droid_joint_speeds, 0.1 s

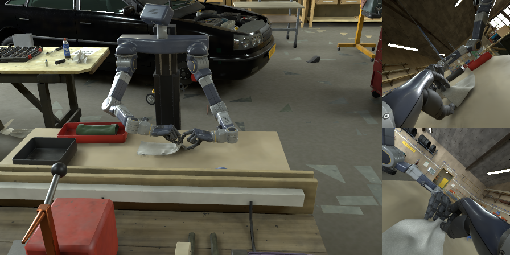R joints 6 56 -54 47 116 -61 -83, 561 126 885, 0 61 -79, 0 79 61, 0, tips 17 41 124, 25 54 126, 4 48 123, -10 43 56, -22 42 51. L joints 41 40 -37 51 110 -94 -95, 525 164 856, 10 -76 -64, -9 64 -77, 39, tips 15 -20 124, 24 -74 126, 7 -74 125, -10 -40 66, -22 -39 59. Torso joints 530. Base. Camera 2213 287 1744, -90 -5 -43, -5 100 -1

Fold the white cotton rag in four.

[0.00, 0.00, 0.00, 0.00, 0.00, 0.00, 0.00, 1.00, 0.000, 0.000, 0.000, 0.000, 0.000, 0.000, 0.000, 0.000, 0.000, 0.000, 0.000, 0.000, 0.000, 0.000, 0.000, 0.01, -0.11, 0.00, 0.16, -0.04, 0.13, 0.07, 0.59, 0.000, 0.000, 0.000, 0.000, 0.000, 0.000, 0.000, 0.000, 0.000, 0.000, 0.000, 0.000, 0.000, 0.000, 0.000, 0.000, 0.000, 0.000, 0.00]
